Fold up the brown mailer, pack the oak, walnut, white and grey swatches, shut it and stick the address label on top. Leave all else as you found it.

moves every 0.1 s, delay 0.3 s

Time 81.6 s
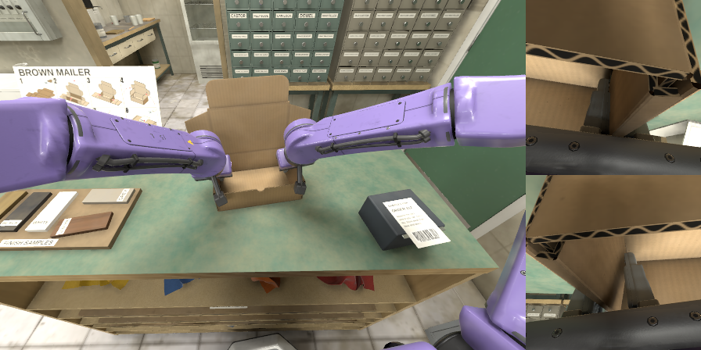C545 R520608365499583555402511483026e576521287 L464609356490584554402500482013e439516264 E491545

hold
hold
R501501501500500499491
R501501501500500499491
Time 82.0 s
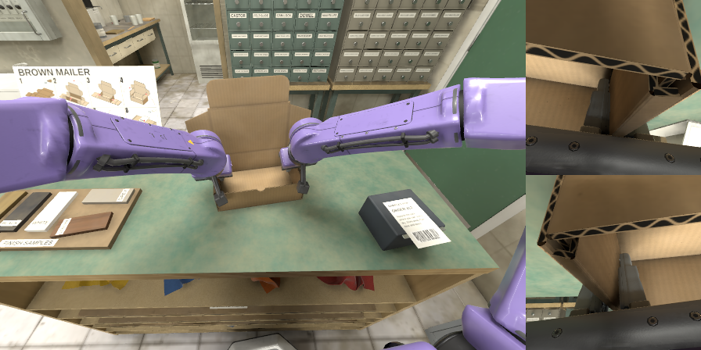C545 R521608366497584555402508483017e579522287 L464609356490584554402500482013e440516264 E491545

R501501501500500499494
hold
R501501501
hold
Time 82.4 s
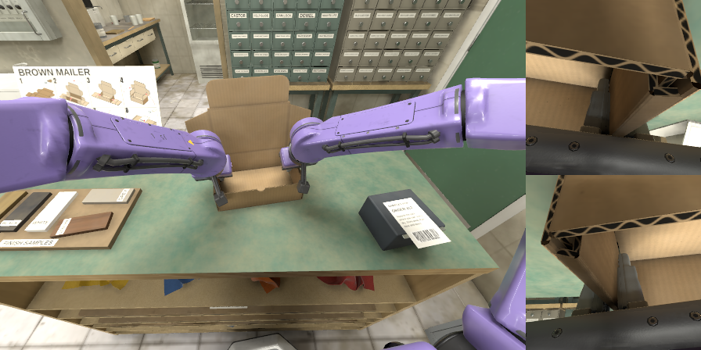C545 R521607366496584555402507483015e579522287 L464609356490584554402500482013e440516264 E491545

hold
R501504501
R501507501e496501503
R501510501e495502504
R501513501e494502505
Re493501504
R501513501500501498510
R500509501500501501503
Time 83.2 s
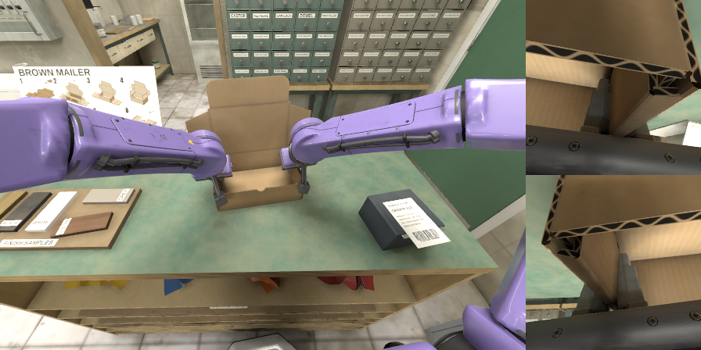C545 R521608366496584555402507482015e580523288 L464610356490584554402500482013e440516265 E491545

R498499503500501505500
R498497502500501506500
hold
hold
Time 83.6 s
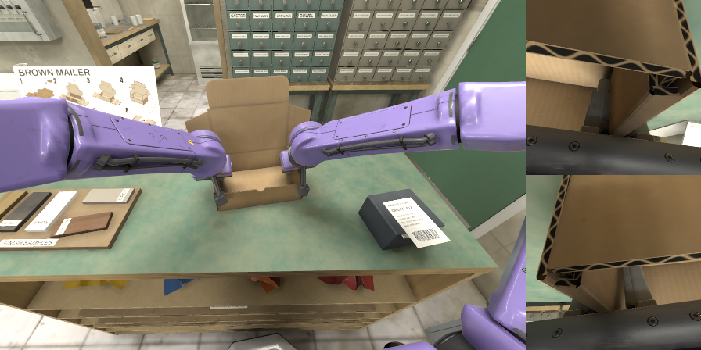C545 R521610365496584554402506483018e580523288 L464609356490584553402500482013e439516264 E491545

hold
hold
hold
hold
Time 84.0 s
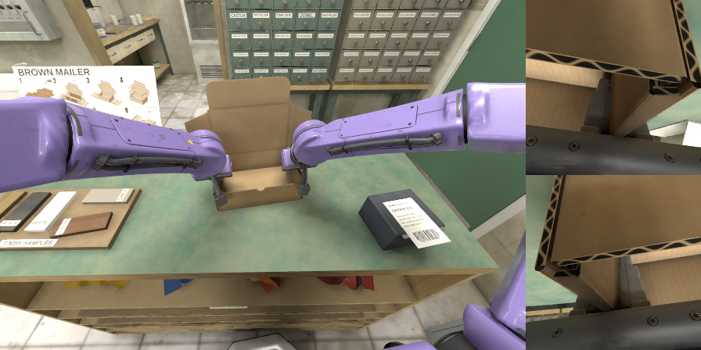C545 R521609365492584554401502483018e581523287 L464609356490584553402500482013e439516264 E491545

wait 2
R500501501500500501500 L500500501500500500510
R499501501500500502482 L500498501500500500521
L500496501
L500493500498500500500
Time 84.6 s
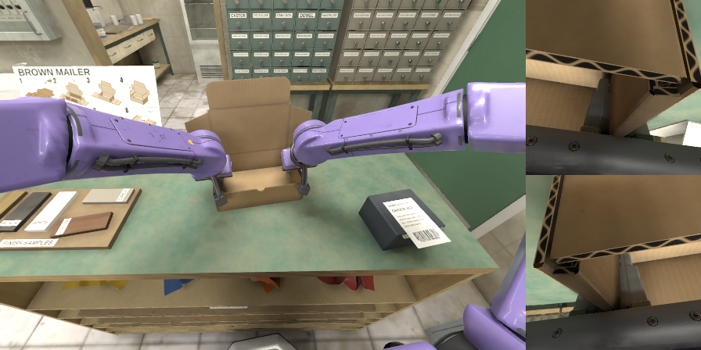C545 R521609365492584554401502483018e581523287 L464610356490584553402500482023e440516264 E491545

L500483495491500499500
L500471489482500497505
L499461483476500496500
R497500500 L498457478473502495504
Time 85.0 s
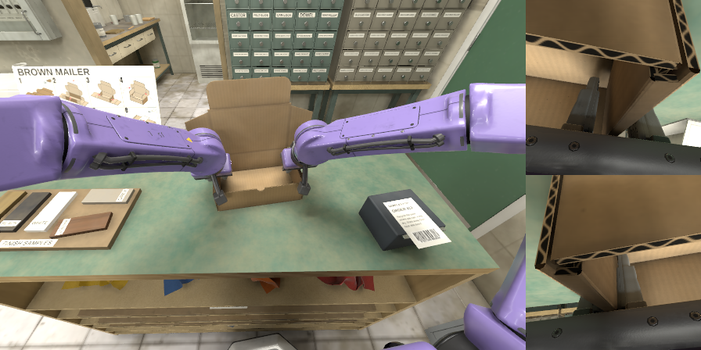C545 R521609365491584554401500483013e582524287 L464607356490585551402499482034e437516264 E491545

R486501501 L490462471476506497500
R472500502e479500510 L480470463481512498505e462501489
R461500505 L468479455486518500500e454498477
R456500508 L460484450490521501504e447499468
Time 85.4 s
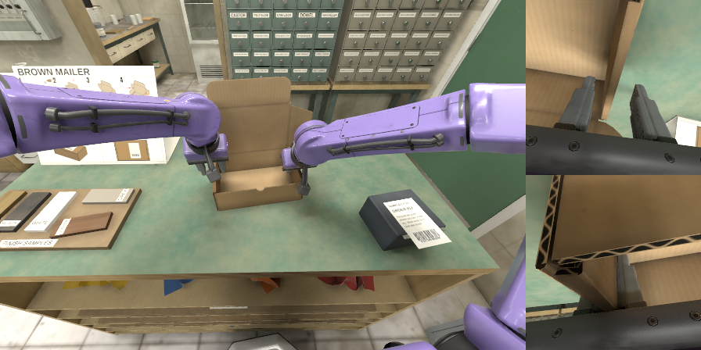C545 R520609365491584554401500484013e581523287 L463595349495596527401499484043e426518265 E491545

R456500513 L456487447492523501500
R459500514 L459488448493523502500
R471500511 L471492462494517501500
L484496478496510501500
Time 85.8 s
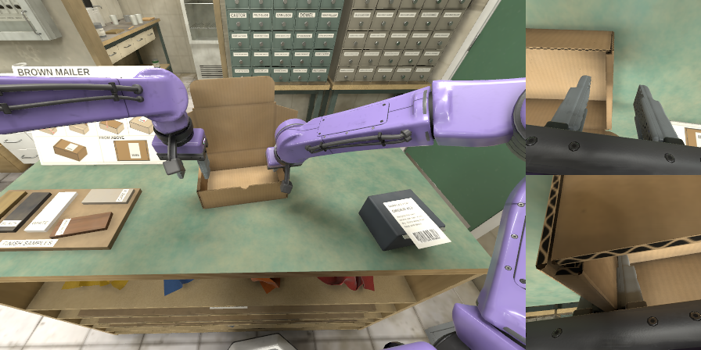C545 R507609368491584554401500484013e571524292 L452589334499599516400498505052e410517256 E491545

hold
hold
hold
R500500500
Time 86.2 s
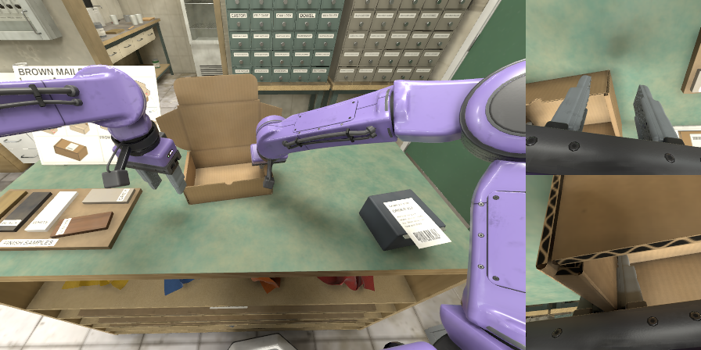C545 R500609371491584554401500483013e565526295 L445587325500599511402498521052e401519248 E491545

L499500500
hold
L499499499
hold
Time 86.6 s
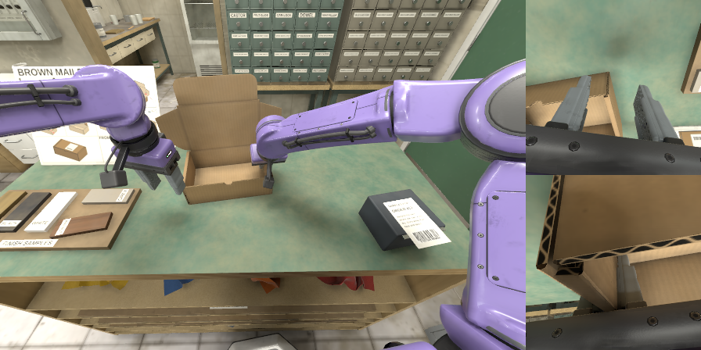C545 R499609371491584554401500483013e564526295 L445586325500599511402497521052e401518248 E491545

hold
L500499499
hold
hold
R500498500500500500510 L486496483498507501505e480510489
